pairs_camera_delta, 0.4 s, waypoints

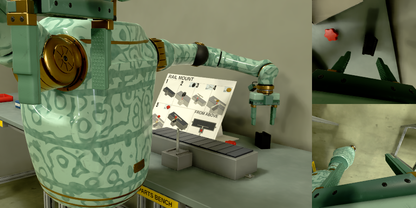R -95 -21 400, -2 98 18, -42 15 -89, 110. L 437 74 1480, -2 99 16, 99 -1 16, 70. Base. Camera 442, 2 -98 -18

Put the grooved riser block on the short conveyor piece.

R: position x=+0 y=+0 z=+0 | L: position x=+7 y=+16 z=+19 rotation rx=+0.5 ry=-2.8 rz=-1.1 | base forward=+0 left=+0 turn_left=+0.0
